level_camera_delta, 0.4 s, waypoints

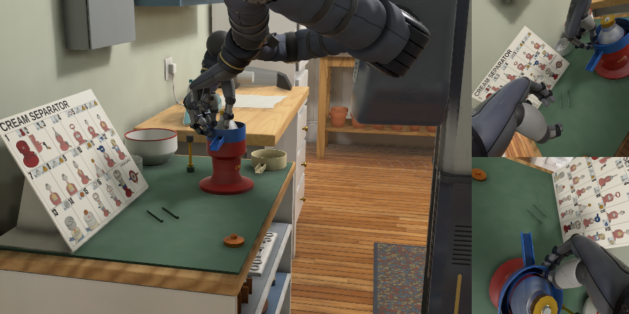R -69 347 1482, 20 96 17, -75 26 -61, 0, tips 15 40 124, 23 54 126, 6 54 125, -10 42 56, -22 42 51. L -45 269 1240, 0 100 0, 79 0 -61, 39, tips 15 -19 124, 23 -74 125, 6 -74 125, -10 -41 66, -21 -40 59. Base. Camera 517, 0 27 96, 100 0 0

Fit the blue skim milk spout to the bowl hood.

R500501500500500500507t500496500i500504500m500504500r500498502l501500500 L500500500500500500501t500499500i500500500m500500500r500500500l500500500 B500500500
